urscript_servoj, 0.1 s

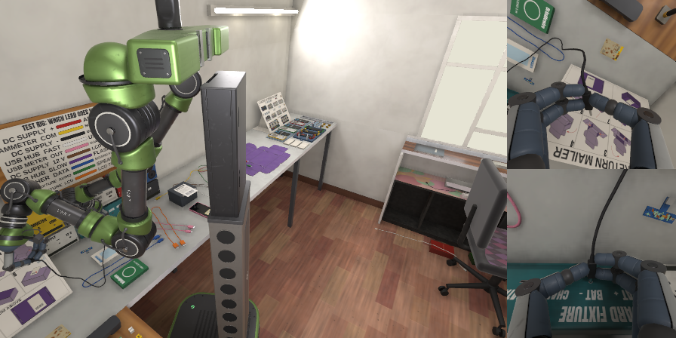R joints -19 28 41 -32 -95 -42, 563 -127 837, 8 -4 -100, 38 93 0, 5, tips 0 -11 127, 12 12 130, -12 10 131. L joints -2 3 116 -43 -109 -113, 467 281 1066, 0 0 -100, 11 99 0, 5, tips 0 6 127, 12 -17 129, -12 -15 131. Torso joints 787. Base. Camera -262 799 1757, 7 -86 -50, -100 -9 2
servoj([-0.3283, 0.4898, 0.7224, -0.5622, -1.6503, -0.7371]) # right
rq_move(245) # right
set_thumb([0.000, -0.011, 0.127]) # right
set_index([0.012, 0.012, 0.130]) # right
set_middle([-0.012, 0.010, 0.131]) # right
servoj([-0.0294, 0.0588, 2.0208, -0.7455, -1.9051, -1.9661]) # left
rq_move(246) # left
set_thumb([0.000, 0.006, 0.127]) # left
set_index([0.012, -0.017, 0.129]) # left
set_middle([-0.012, -0.015, 0.131]) # left
set_torso([0.787])
set_base([0.000, 0.000, 0.0000])

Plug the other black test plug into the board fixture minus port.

servoj([-0.3264, 0.4931, 0.7195, -0.5623, -1.6491, -0.7384]) # right
rq_move(255) # right
set_thumb([0.000, -0.004, 0.123]) # right
set_index([0.012, 0.003, 0.125]) # right
set_middle([-0.012, 0.003, 0.127]) # right
rq_move(255) # left
set_thumb([0.000, 0.001, 0.124]) # left
set_index([0.012, -0.015, 0.129]) # left
set_middle([-0.012, -0.009, 0.128]) # left
